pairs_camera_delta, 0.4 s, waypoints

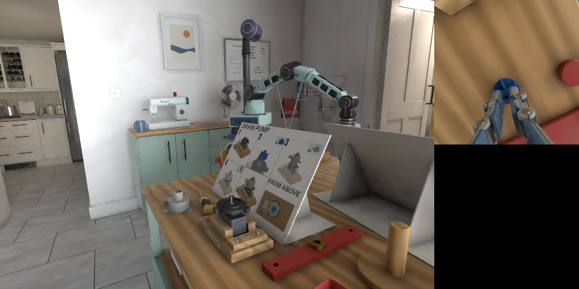R 609 82 1148, 4 98 20, 97 -9 21, 12. Base. Camera 374, -4 -98 -20

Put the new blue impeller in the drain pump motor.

position x=-8 y=-153 z=-12 rotation rx=+0.0 ry=+0.0 rz=-0.1 grip=-11 | base forward=+0 left=+0 turn_left=+0.0
